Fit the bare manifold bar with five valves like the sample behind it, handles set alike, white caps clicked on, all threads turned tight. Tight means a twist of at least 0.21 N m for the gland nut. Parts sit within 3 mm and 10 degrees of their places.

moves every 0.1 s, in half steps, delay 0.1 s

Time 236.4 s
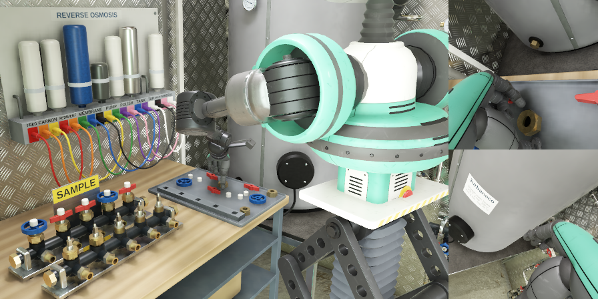C519 R612528568500600500486500599096t515488623i521606624m504606625r487607622l472604602e688515517 L501646584500600500500500400031t516485624i515423625m507456574r490460566l479461559e484560485

Li500498501
Lt499499501
hold
Lt499495500i500505500
L500502497t500495500
Lt500495500i500506500
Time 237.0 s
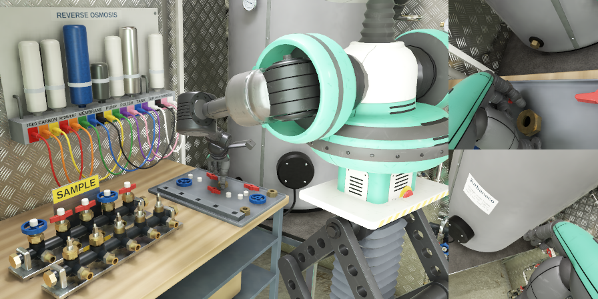C519 R612528568500600500486500599096t515488623i521606624m504606625r487607622l472604602e688515517 L501645584500600501500501400030t515484625i515423626m507456574r490460566l479461559e485561485

Lt500495500i500506500
Li500506500
Lt500495500i500506500
L500502500t500495500i500507500
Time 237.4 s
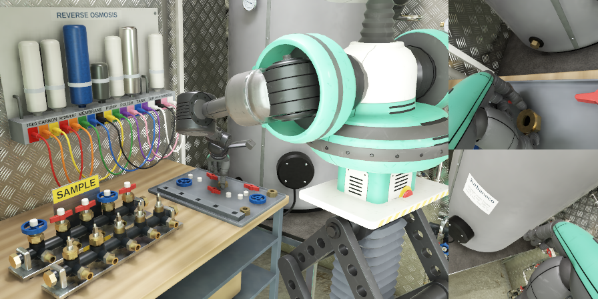C519 R612528568500600500486500599096t515488623i521606624m504606625r487607622l472604602e688515517 L501645584500600501500501400020t515478625i515429626m507456574r490460566l479461559e485560485

Lt500495500i501507500
Lt500497499i501505499
Lt501491498i502510497m500500498r500499498l500500499
Lt501486496i502515495m500500497r500500497l500500497
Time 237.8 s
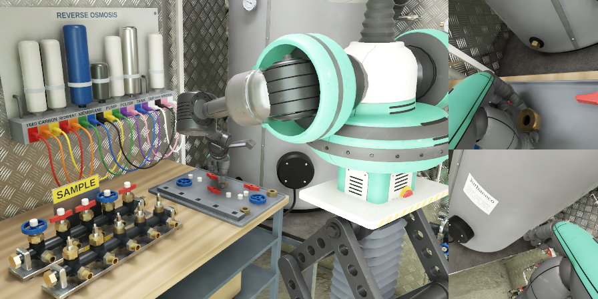C519 R612528568500600500486500599096t515488623i521606624m504606625r487607622l472604602e688515517 L501645585500600501500501400017t515476625i515432626m507456574r490460566l479461559e485560485

L500502497t501485496m500500497r500500497
L500490494t501484496i502515496m500500497r500500497l501499498
L496468490499496501500m500500497r500500497l501499498e480474494
L482452473500484500500m500500497r500500497l501499498
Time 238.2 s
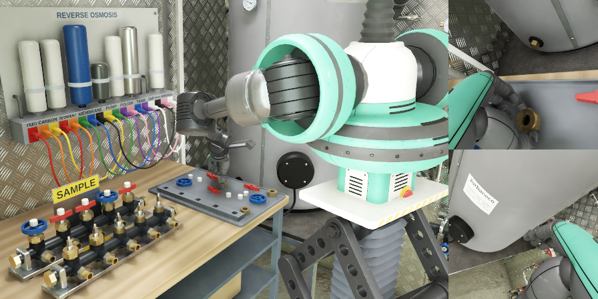C519 R612528568500600500486500599096t515488623i521606624m504606625r487607622l472604602e688515517 L501645584500600500500500400015t515475624i515434625m507456571r490460562l479460556e484560485

L464448440500468500500m500500497r500500497l500500498
L446452408500454500500
L434448393500444500500t502485496m500500497r500499498l500500498
L432448388499440499500e438474403
